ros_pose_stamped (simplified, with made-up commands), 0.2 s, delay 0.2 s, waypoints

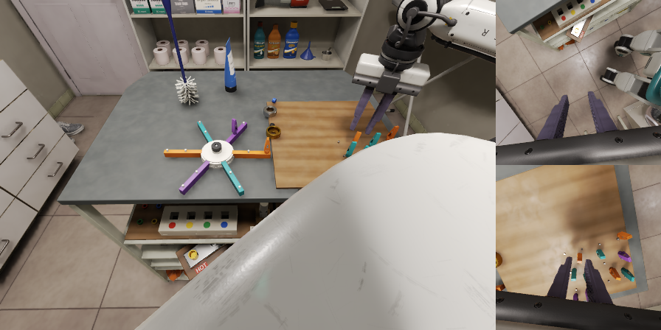R 255 -566 81, 1 0 -100, -91 -40 0, 27. L 359 180 178, 0 0 -100, -88 -48 0, 40. Base. Head -42 50. Camera 126 -52 455, 47 -43 -77, -67 -74 0
right_pose: {position: {x: 0.2553, y: -0.5663, z: 0.0808}, orientation: {x: -0.838, y: 0.546, z: -0.003, w: 0.001}}
right_gripper: {position: 0.0266}
left_pose: {position: {x: 0.3588, y: 0.1799, z: 0.1775}, orientation: {x: 0.861, y: -0.509, z: 0.000, w: 0.002}}
left_gripper: {position: 0.0401}
base: {forward: 0.0000, left: 0.0000, turn_left: 0.000}
head: {pan: -0.737, tilt: 0.878}

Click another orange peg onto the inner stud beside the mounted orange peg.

right_pose: {position: {x: 0.2534, y: -0.5686, z: 0.0478}, orientation: {x: -0.838, y: 0.546, z: -0.001, w: -0.001}}
left_pose: {position: {x: 0.3593, y: 0.1800, z: 0.1773}, orientation: {x: 0.861, y: -0.509, z: 0.000, w: 0.003}}
base: {forward: -0.0002, left: 0.0000, turn_left: 0.000}
head: {pan: -0.735, tilt: 0.878}
